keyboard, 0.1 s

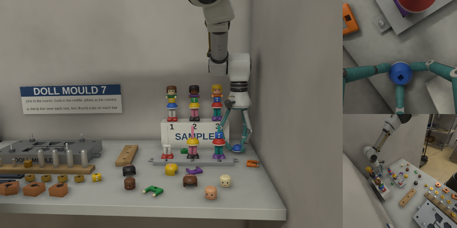R 227 326 971, 0 100 0, -38 0 92, 37, tips 0 -23 199, 22 13 199, -22 13 199. Base. Camera 344, -1 20 98, 100 3 0

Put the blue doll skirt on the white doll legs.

> a14 r19 s4 x15
